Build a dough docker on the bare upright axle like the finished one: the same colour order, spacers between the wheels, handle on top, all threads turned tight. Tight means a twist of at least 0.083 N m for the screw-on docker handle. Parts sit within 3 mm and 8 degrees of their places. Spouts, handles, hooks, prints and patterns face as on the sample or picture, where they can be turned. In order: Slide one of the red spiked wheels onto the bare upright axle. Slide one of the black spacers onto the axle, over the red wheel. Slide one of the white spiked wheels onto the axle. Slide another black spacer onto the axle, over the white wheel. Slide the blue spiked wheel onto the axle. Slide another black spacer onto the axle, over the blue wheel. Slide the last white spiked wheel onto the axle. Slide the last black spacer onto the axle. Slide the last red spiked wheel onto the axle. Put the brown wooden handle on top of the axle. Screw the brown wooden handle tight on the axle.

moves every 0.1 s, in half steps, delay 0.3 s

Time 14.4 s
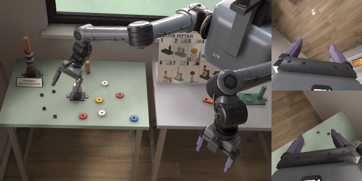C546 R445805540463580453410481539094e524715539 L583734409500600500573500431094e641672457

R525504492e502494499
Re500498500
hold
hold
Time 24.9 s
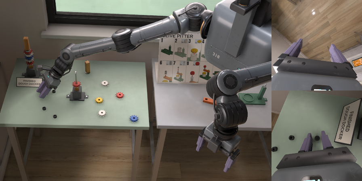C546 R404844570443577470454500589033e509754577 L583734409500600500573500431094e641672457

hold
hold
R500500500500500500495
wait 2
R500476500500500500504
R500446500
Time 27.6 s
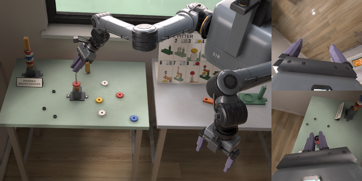C546 R450797570443577471454500589017e529716534 L583734409500600500573500431094e641672457

R500522500
R500526500
R500538500
R501554502
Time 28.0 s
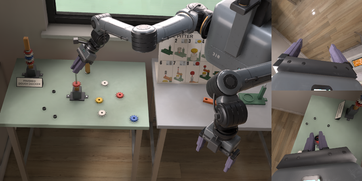C546 R450800571443577471454500589017e528717535 L583734409500600500573500431094e641672457

R502566501
R502566499
R500550500
R500528500
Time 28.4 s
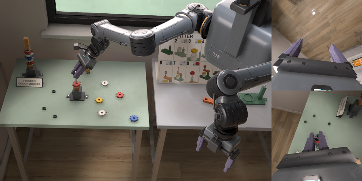C546 R450810571443577470454500589017e527723535 L583734409500600500573500431094e641672457

R500512500
hold
R500500500
hold
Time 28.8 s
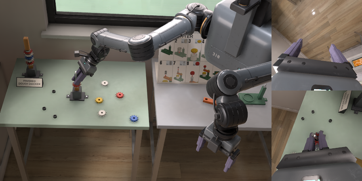C546 R450819571443577471454500589017e527729535 L583734409500600500573500431094e641672457

R500500500500500500515
hold
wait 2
R502498501500500500523
R510482505e498484499
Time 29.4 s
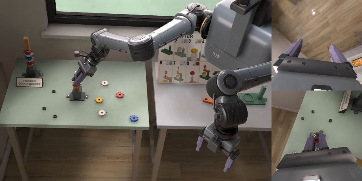C546 R450819571443577471454500589023e527730535 L583734409500600500573500431094e641672457

R525468513
R550474529
R575490540501502498500
R581512553503512495500
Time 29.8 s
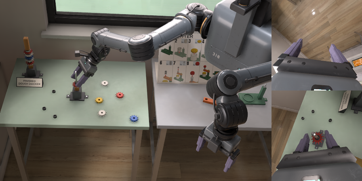C546 R452818571443577471454500589055e527728535 L583734409500600500573500431094e641672457

R574532559502520493500
R568548559503526489500
R560556559505528488500e503528495
R552564555505528488500
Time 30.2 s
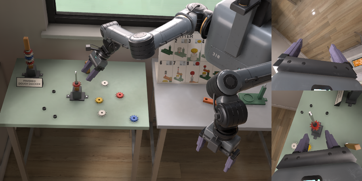C546 R466815580443578474458500591055e527727535 L583734409500600500573500431094e641672457

R547568551503528489500
R533560534502520491500
R517546516501510496500
R504524505501504498500
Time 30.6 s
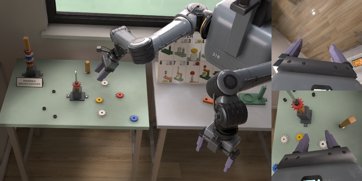C546 R479827592446583487477500597055e527734535 L583734409500600500573500431094e641673457

R501506502
R500500500
hold
R500502500
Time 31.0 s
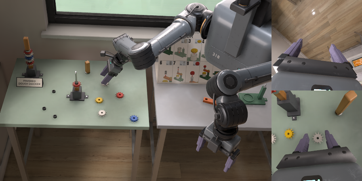C546 R484837597448585493487500599055e528740535 L583734409500600500573500431094e641673457

R500518500
R502534499
R504530499
R502518499
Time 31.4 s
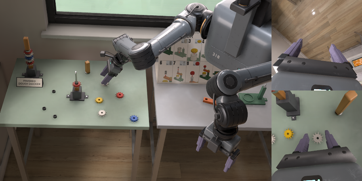C546 R484838597448585493487500599055e528740535 L583734409500600500573500431094e641673457

hold
hold
hold
R498500501500500500472
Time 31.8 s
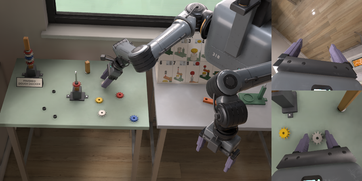C546 R484843597449585493487500599055e529744535 L583734409500600500573500431094e641673457

hold
hold
hold
hold
R502502499
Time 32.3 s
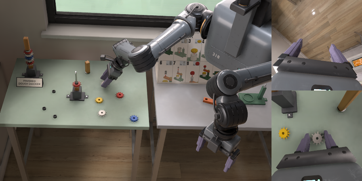C546 R484843597449585493487500599041e529744535 L583734409500600500573500431094e641673457

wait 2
R499476498500498500504
R494446493
R481420485500496500500
R470406476500494500500e500430492
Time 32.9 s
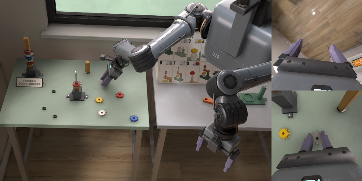C546 R484843597449586493487500599032e529744535 L583734409500600500573500431094e641673457

R462402470500490500500
R456404465500490500500
R454406464500490500500
R451408461498490501500
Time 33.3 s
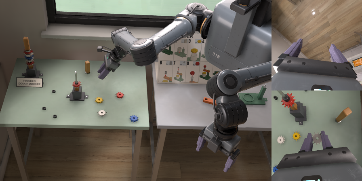C546 R479824593449585492483499599032e529733533 L583734409500600500573500431094e641672457

R446412458500490500500
R440422453500490500500
R429446446
R424472442500496500500
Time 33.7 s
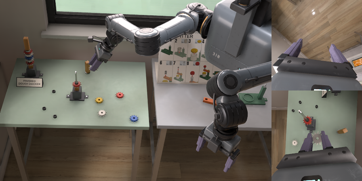C546 R469804585449585487475500597032e531718531 L583734409500600500573500431094e641672456

R440502453
R462520472
R484520488
hold
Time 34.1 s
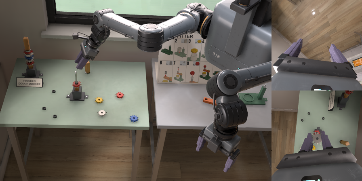C546 R453794573450586485471500596032e534713530 L583734409500600500573500431094e641672456

hold
hold
R500500500
hold
R500508500
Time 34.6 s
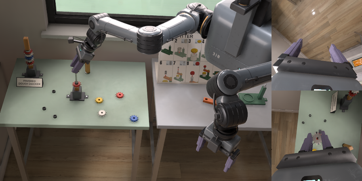C546 R450797571450585485471500596032e533715530 L583734409500600500573500431094e641672456

R500516500
R500520500e497502503
R500522500e495506504
R501532502
R502548499
R500558500
